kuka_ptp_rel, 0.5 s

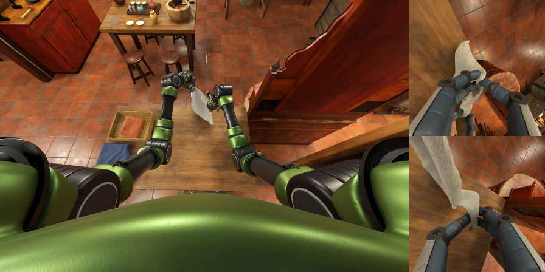R joints -15 20 84 19 -95 70, 645 -83 1057, 46 -21 -87, 44 -79 42, 0, tips 0 -13 145, 12 1 147, -12 2 146. L joints -6 24 83 30 -50 148, 737 78 1131, 33 -22 -92, 78 -48 40, 0, tips 0 13 143, 12 -1 145, -12 -2 146. Torso joints 827. Base. Head 0 66. Camera 95 0 1810, 41 0 -91, 0 -100 0

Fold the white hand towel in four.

R: PTP_REL {A1 -0.70, A2 -1.22, A3 0.77, A4 0.35, A5 0.51, A6 1.23}
L: PTP_REL {A1 0.55, A2 -2.06, A3 1.84, A4 0.64, A5 -0.06, A6 -0.74}
